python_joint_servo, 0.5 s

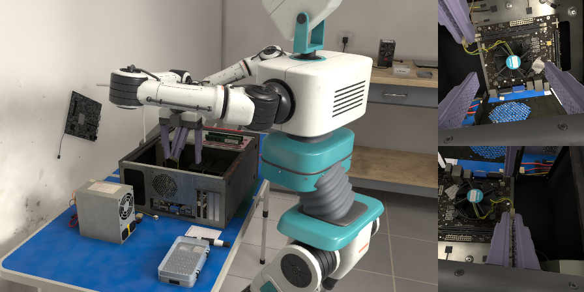R joints 94 3 -119 61 -29 50 -78, 491 128 138, -20 61 -77, 95 32 0, 5. L joints 102 47 -105 117 -85 77 2, 404 168 178, 2 -6 -100, -92 -39 0, 101. Torso joints 313. Base. Camera -555 1032 739, 63 -68 -38, -73 -68 1
right.servo_j([1.636, 0.053, -2.077, 1.064, -0.503, 0.881, -1.368])
right.gripper.move(0.005)
left.servo_j([1.786, 0.815, -1.830, 2.044, -1.483, 1.350, 0.035])
left.gripper.move(0.101)
torso.move(0.313)
base.move(0.000, 0.000, 0.000)

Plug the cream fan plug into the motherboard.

right.servo_j([1.635, 0.053, -2.076, 1.062, -0.502, 0.883, -1.369])
left.servo_j([1.611, 1.155, -1.694, 2.010, -1.328, 0.946, -0.463])
left.gripper.move(0.021)
